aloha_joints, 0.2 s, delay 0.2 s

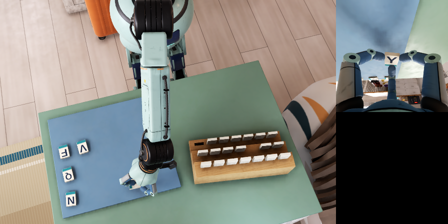R joints 13 56 70 -22 45 31, 621 -220 46, 5 -30 -95, 87 -46 20, 29, tips 0 -26 133, 20 14 133, -15 8 130. Torso joints 316. Base. Camera 939 -200 1291, -39 10 -91, 26 97 0
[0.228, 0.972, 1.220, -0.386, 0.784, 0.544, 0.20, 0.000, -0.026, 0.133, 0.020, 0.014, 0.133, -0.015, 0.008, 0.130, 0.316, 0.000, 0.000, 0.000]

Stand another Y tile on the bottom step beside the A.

[0.209, 0.763, 1.582, -0.337, 0.437, 1.034, 0.10, 0.000, -0.021, 0.130, 0.017, 0.007, 0.130, -0.015, 0.008, 0.130, 0.316, 0.000, 0.000, 0.000]
